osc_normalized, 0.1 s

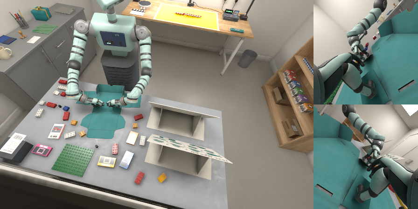R 586 -40 829, 4 38 -92, 8 92 38, 30, tips 13 10 91, 13 67 92, 5 37 62. L 583 51 829, 5 -38 -93, -11 92 -38, 30, tips 14 -9 91, 13 -68 91, 5 -37 63. Base. Camera 1166 348 1741, -57 3 -82, -5 100 7

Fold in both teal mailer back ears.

[0.002, 0.004, -0.026, 0.012, -0.003, 0.001, 0.25, 0.000, 0.000, 0.000, 0.000, 0.000, 0.000, 0.000, 0.000, 0.000, 0.002, -0.007, -0.021, -0.021, -0.002, -0.002, 0.25, 0.000, 0.000, 0.000, 0.000, 0.000, 0.000, 0.000, 0.000, 0.000, 0.000, 0.000, 0.000]
